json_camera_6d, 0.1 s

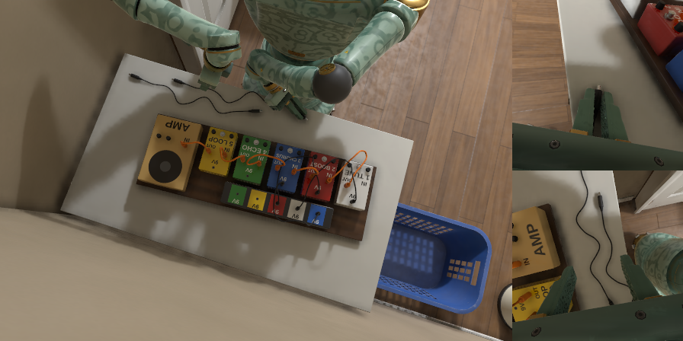R -134 -262 1027, -29 9 95, 28 -94 17, 58. L 143 -181 1178, 63 61 47, -62 77 -16, 10. Base. Camera 1944, 0 -17 -98
{"right": {"position": [-0.134, -0.262, 1.027], "rotation": [-0.914, -0.320, -0.252, 0.283, -0.944, 0.172], "gripper": 0.058}, "left": {"position": [0.143, -0.181, 1.178], "rotation": [0.458, 0.194, -0.867, -0.622, 0.767, -0.157], "gripper": 0.010}, "base": [0.000, 0.000, 0.000]}

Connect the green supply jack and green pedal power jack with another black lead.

{"right": {"position": [-0.136, -0.264, 1.038], "rotation": [-0.893, -0.324, -0.311, 0.282, -0.944, 0.172], "gripper": 0.058}, "left": {"position": [0.154, -0.178, 1.170], "rotation": [0.513, 0.252, -0.820, -0.621, 0.769, -0.152], "gripper": 0.000}, "base": [0.000, 0.000, 0.000]}
